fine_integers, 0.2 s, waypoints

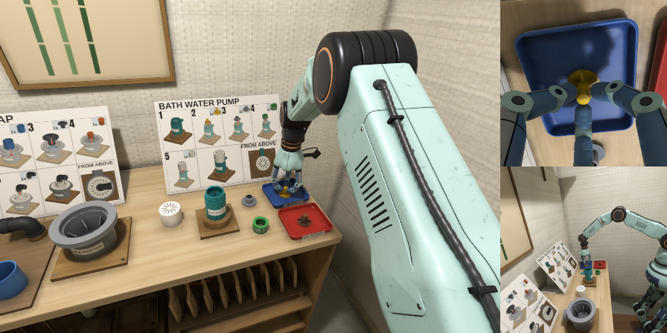R 530 -287 37, 0 -1 -100, -66 75 0, 16, tips 0 -16 146, 14 8 147, -13 8 147. Base. Camera 64 162 550, 69 -45 -57, -53 -85 3
53020,-28652,3660,11128,-29308,64,1596,0,-1622,14637,1413,819,14656,-1343,752,14687,0,0,0

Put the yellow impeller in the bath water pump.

53020,-28651,3660,11127,-29308,63,0,0,-1222,14637,1098,663,14652,-843,452,14687,-11,11,0
